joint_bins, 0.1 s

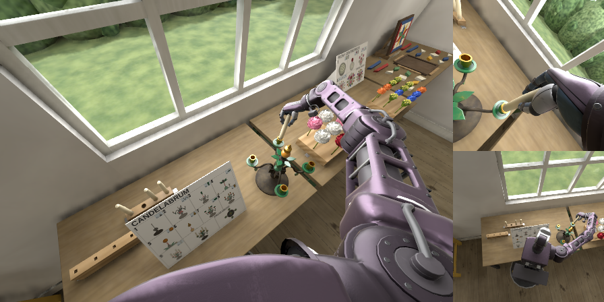R joints 68 48 -75 38 114 -62 -63, 579 -376 311, -8 0 -100, 74 67 -6, 14, tips 13 24 105, 18 51 106, 4 50 105, -8 34 56, -18 33 50. Torso joints 922. Base. Camera 122 -18 832, 56 -11 -82, -19 -98 0

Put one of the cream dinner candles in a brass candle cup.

127 127 129 126 128 128 126 0 128 128 128 128 128 128 128 128 128 128 128 128 128 128 128 128 128 128 128
